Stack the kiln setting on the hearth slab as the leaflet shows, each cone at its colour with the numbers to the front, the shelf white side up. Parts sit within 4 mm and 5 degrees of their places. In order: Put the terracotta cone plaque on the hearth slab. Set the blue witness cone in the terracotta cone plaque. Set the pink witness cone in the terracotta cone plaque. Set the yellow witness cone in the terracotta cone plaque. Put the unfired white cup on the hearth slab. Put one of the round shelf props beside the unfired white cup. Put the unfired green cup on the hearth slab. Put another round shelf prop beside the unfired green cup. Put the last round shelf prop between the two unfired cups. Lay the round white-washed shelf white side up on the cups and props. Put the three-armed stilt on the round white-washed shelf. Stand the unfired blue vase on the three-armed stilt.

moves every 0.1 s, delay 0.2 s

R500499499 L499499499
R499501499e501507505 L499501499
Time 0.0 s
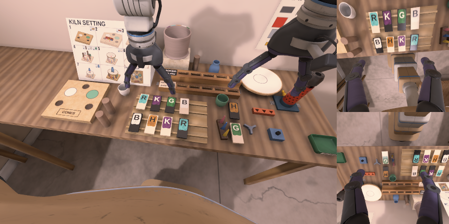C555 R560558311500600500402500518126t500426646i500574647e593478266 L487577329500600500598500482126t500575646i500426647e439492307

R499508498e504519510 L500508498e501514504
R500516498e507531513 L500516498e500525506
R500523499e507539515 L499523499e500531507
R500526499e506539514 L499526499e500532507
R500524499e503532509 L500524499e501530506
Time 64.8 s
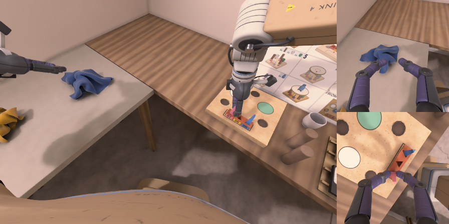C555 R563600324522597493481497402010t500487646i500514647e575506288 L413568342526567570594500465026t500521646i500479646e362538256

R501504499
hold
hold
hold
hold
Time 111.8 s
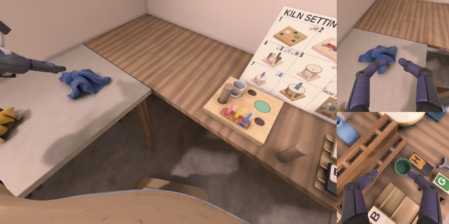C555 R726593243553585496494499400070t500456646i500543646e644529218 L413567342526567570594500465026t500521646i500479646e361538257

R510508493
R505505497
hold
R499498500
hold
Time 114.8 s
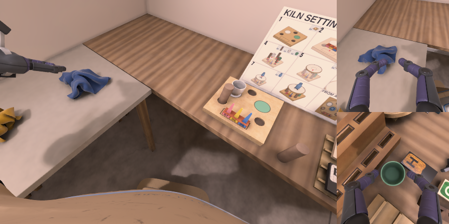C555 R728605238554584496492500400062t500461646i500539646e644532216 L413567342526567570594500465026t500521646i500479646e361538257

Rt500505500i500495500
Rt500505500i500495500
Rt500505500i500495500
Rt500503499
Rt500506498i500491498
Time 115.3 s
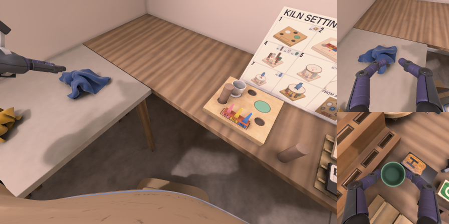C555 R728605239554584496492500400050t500467647i500534647e644532216 L413567342526567570594500465026t500521646i500479646e361538257

R499497499t500509498i500486497
R499491499
R498482500t500510498i500486497
R495473505500499500500
R490469513500498500500
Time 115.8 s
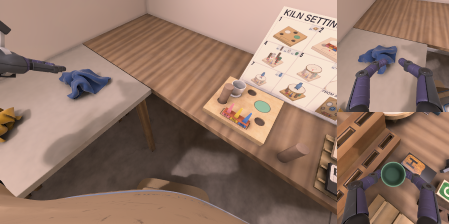C555 R728602239554584496493500400049t500468646i500533646e644532215 L413567342526567570594500465026t500521646i500479646e361538257

R482471526500496500500
R475477536499495501500
R470484542499494501500
R468490544500494501500
R467494544500493501500
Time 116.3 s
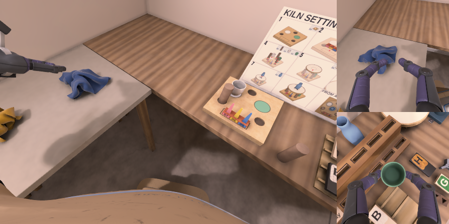C555 R718589254553585500500500400049t500468646i500533646e644529216 L413567342526567570594500465026t500521646i500479646e361538257

R466496544500492502500
R465497543500492502500
R464497542500492502500
R462497540500491502500
R461497539501491502500
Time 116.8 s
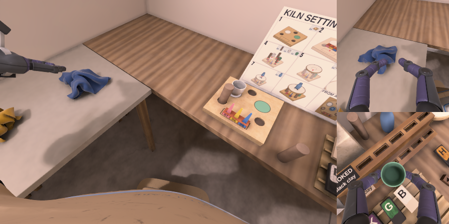C555 R699588279552585507515499401048t500468646i500533646e644525225 L413567342526567570594500465026t500521646i500479646e361538257

R460496536501491501500
R457496535500490501500
R456496533500490501500 L499499499
R456497531500491501500e493487522
R454497530501490501500e491481523
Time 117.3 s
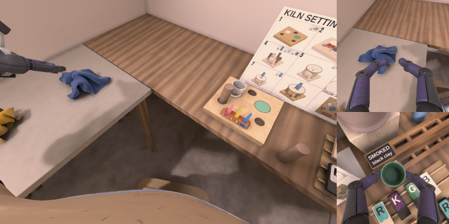C555 R679587297549586515530500405048t500468646i500533646e642521235 L413567342526567570594500465026t500521646i500479646e361538257

R452496528501490501500
R451496525500490501500e489486524
R452497523500491500500e486485527
R450496523501491500500e484484527
R450497521501491500500e481482527
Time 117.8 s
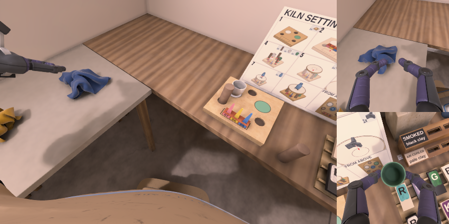C555 R654586312546586524547500412048t500468646i500533646e637512247 L413567342526567570594500465026t500521646i500479646e361538257

R450497520500491500500e479484528
R450497519500492500500e477487529
R448497518501492500500e472484529
R449498518501492500500e469485529
R449500517500493500500
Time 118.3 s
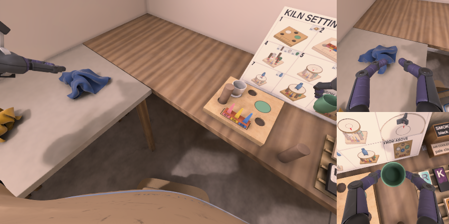C555 R627585323542585532560500420048t500468646i500533646e625504262 L413567342526567570594500465026t500521646i500479646e362538256

R449503517500493500500
R452508516501494500500
R459513514501495500500
R471519509501496500500
R483522504
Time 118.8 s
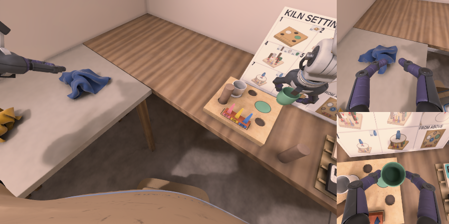C555 R599590333539584537569500428048t500468646i500533646e608503277 L413568342526567570594500465026t500521646i500479646e362538256

R493519501500499500500
R498513499500499500500
R500506499
hold
hold
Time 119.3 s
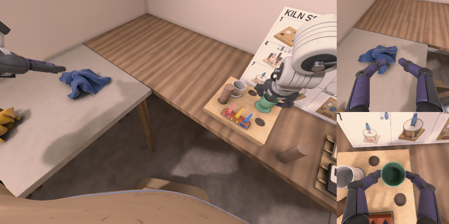C555 R596597334538584538570500429048t500468646i500533646e604509281 L413567342526567570594500465026t500521646i500479646e362538256

hold
hold
hold
R501499498
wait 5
R502499498
hold
hold
R501499499
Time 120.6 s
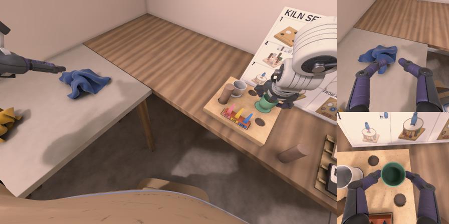C555 R597598334538584538570500429048t500468646i500533646e605509281 L413567342526567570594500465026t500521646i500479646e362538256

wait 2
R501501499
R501503499
R500504500
R500504500
hold
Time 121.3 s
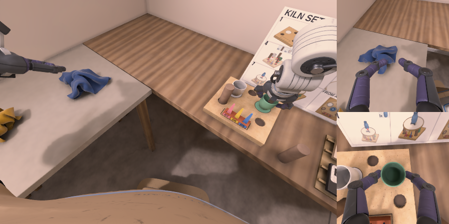C555 R597599334538584538570500429048t500468646i500533646e605510282 L413567342526567570594500465026t500521646i500479646e362538256

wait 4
Rt500505499i500493499
R501499499t500501500i500499500
Rt500498500i500502500
R501498499t500496500i500504500
Rt500489500i500510500
R501497498
R501490498t500494500i500506500
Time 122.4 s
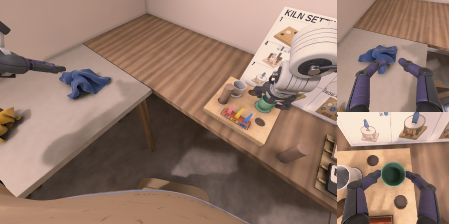C555 R597599334538584538570500429058t500462646i500537646e605510282 L413567342526567570594500465026t500521646i500479646e362538256

R501481498
R500474496499500502500
R501470491497500503500e505478487
R502471479494500505500e508470480
R502475466491499508500e516474474
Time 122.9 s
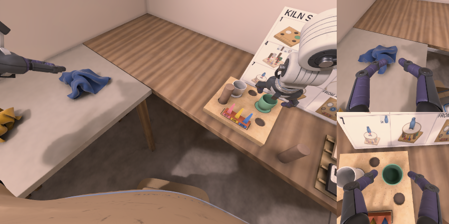C555 R597589333536586537570501429070t500456646i500543646e606503278 L413567342526567570594500465026t500521646i500479646e362538256

R503482455489499511500e526483469
R504489449487500513500
R504494449486500513500
R504497449486499513500
R503500450487499512500
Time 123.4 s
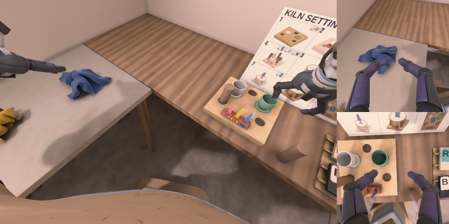C555 R597582313521595522571501430070t500456646i500543646e620495262 L413567342526567570594500465026t500521646i500479646e362538256

R503502454489500511500
R502505461491500508500
R502507469493500506500e512508484
R501508480495500504500
R501508488
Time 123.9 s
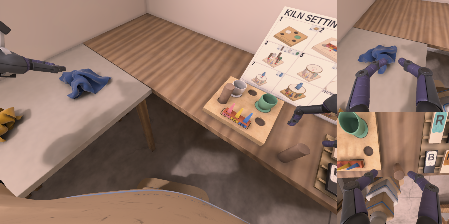C555 R598584288502600503572500430070t500456646i500543646e631500248 L413567342526567570594500465026t500521646i500479646e362538257

R501505494499500501500
hold
hold
R500499499
hold
